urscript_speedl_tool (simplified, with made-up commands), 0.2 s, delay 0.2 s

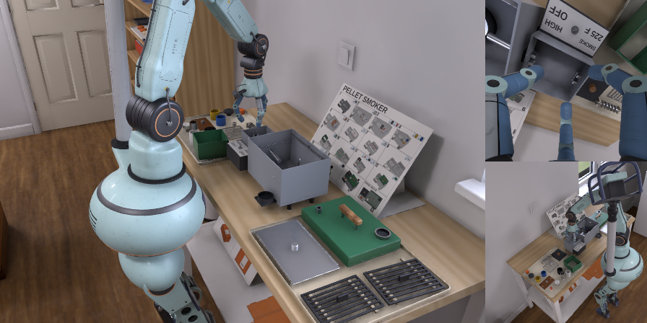R 34 606 1349, 1 100 0, -36 1 93, 63, tips 0 -40 146, 35 20 146, -34 20 146. Base. Camera 786, 0 50 87, 100 1 0

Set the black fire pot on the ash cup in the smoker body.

speedl(in_tool([0.121, 0.230, 0.034, 0.00, -0.01, 0.68]), a=5)
rq_move(141)
set_thumb([0.000, 0.000, 0.000])
set_index([0.000, 0.000, 0.000])
set_middle([0.000, 0.000, 0.000])
set_base([0.000, 0.000, 0.00])
